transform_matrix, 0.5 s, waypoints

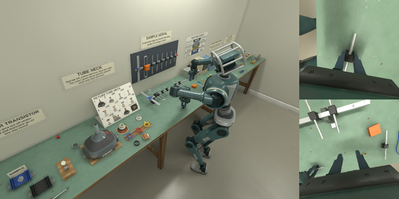R 341 -323 185, 0 0 -100, -37 -93 0, 40. L 320 -5 26, 0 0 -100, 93 -37 0, 25. Base. Camera 63 1354 1113, 35 -72 -60, -90 -44 1
right matrix: 0.928 -0.373 -0.001 0.341 -0.373 -0.928 0.003 -0.323 -0.002 -0.002 -1.000 0.185; gripper: 0.040
left matrix: 0.371 0.929 0.004 0.320 0.929 -0.371 0.002 -0.005 0.003 0.003 -1.000 0.026; gripper: 0.025
base: 0.000 0.000 0.000

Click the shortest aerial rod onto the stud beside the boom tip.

right matrix: 0.928 -0.373 -0.001 0.341 -0.373 -0.928 0.003 -0.323 -0.002 -0.002 -1.000 0.186
left matrix: 0.671 0.741 0.008 0.455 0.741 -0.671 -0.003 0.094 0.003 0.009 -1.000 0.110; gripper: 0.016
